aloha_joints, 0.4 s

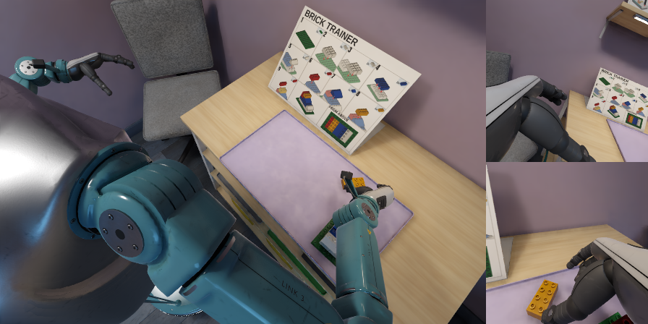R joints -34 65 7 99 3 -29 129, 396 -558 71, 55 25 -80, 41 -91 0, 52, tips 15 1 124, 15 92 126, 7 43 74. L joints -14 33 17 119 95 -53 13, 386 232 221, 5 -91 -41, -100 -2 -8, 96, tips 15 12 123, 21 -106 124, 4 -106 125. Torso joints 358. Base. Camera 22 -382 748, 41 24 -88, 41 -91 -5
[-0.246, 0.581, 0.288, 2.078, 1.654, -0.932, 0.228, 1.00, 0.015, 0.012, 0.123, 0.021, -0.106, 0.124, 0.004, -0.106, 0.125, -0.592, 1.129, 0.126, 1.727, 0.051, -0.507, 2.253, 0.55, 0.015, 0.001, 0.124, 0.015, 0.092, 0.126, 0.007, 0.043, 0.074, 0.358, 0.000, 0.000, 0.000]

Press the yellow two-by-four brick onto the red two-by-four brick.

[-0.245, 0.581, 0.287, 2.077, 1.654, -0.932, 0.228, 1.00, 0.015, 0.012, 0.123, 0.021, -0.106, 0.124, 0.004, -0.106, 0.125, -0.480, 1.105, 0.030, 1.690, 0.041, -0.515, 2.233, 0.54, 0.015, 0.001, 0.124, 0.015, 0.093, 0.126, 0.007, 0.043, 0.074, 0.358, 0.000, 0.000, 0.000]
